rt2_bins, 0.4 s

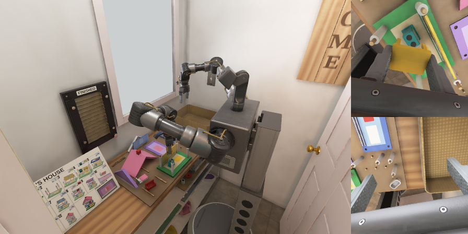R 564 -386 342, 0 0 -100, 0 -100 0, 110. L 422 99 180, 0 0 -100, 65 -76 0, 51. Base. Camera -81 851 924, 45 -75 -48, -86 -51 -1

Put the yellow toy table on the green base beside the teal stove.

0 128 128 128 128 128 128 0 124 99 127 128 127 69 150 128 128 128
